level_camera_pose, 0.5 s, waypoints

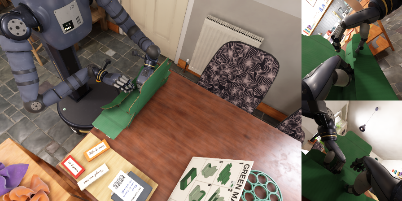R -66 791 576, 71 58 -39, 50 -81 -29, 54, tips 15 15 124, 21 84 126, 4 84 125, -13 85 122, -28 87 109. L 0 846 607, 0 98 -22, 41 20 89, 0, tips 13 -47 122, 22 -49 125, 4 -49 124, -13 -51 121, -27 -53 109. Base. Camera 1612, 5 84 54, 100 -6 0
R484698394571558461550419471054t500500500i500500500m500500500r500500500l500500500 L500711402500598478541520589000t500500500i500500500m500500500r500500500l500500500 B500500500

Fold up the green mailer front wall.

R486701392571557460550418472076t503479499r500499500 L500717402499598481541517590000t506474486i498517491m501507496l500499500
